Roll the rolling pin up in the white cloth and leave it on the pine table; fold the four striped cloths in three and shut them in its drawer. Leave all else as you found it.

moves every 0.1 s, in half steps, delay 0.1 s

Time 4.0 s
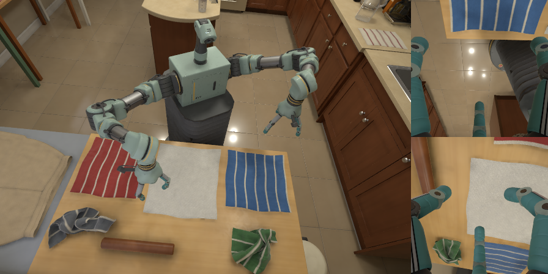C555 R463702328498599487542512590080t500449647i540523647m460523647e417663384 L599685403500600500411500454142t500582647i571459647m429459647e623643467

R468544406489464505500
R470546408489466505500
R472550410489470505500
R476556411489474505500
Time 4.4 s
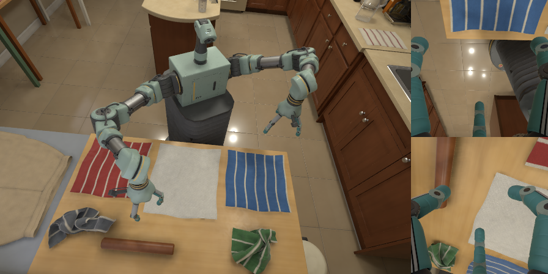C555 R459709315498599483526517595089t500447647i545526647m455526647e419665382 L599685403500600500411500454142t500582647i571459647m429459647e623643467

R476564413487476507500
R479570415487478507500
R484564430489480505500
R488552444492486503500
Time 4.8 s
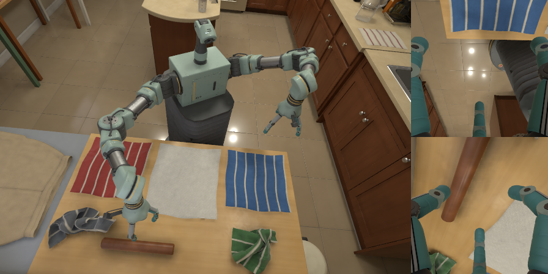C555 R455720299498597477511523597089t500447647i545527647m455527647e427672377 L599685402500600500411500454142t500582647i571459647m429459647e623643467

R494532467494490503500
hold
hold
R500496502498500500500
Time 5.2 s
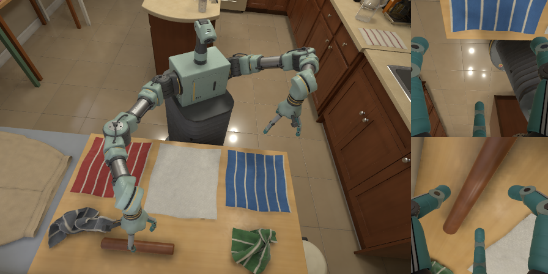C555 R454725294498597474507526596089t500447647i545527647m455527647e429675375 L599685403500600500411500454142t500582647i571459647m429459647e623643467

hold
hold
R500506500
R500518498
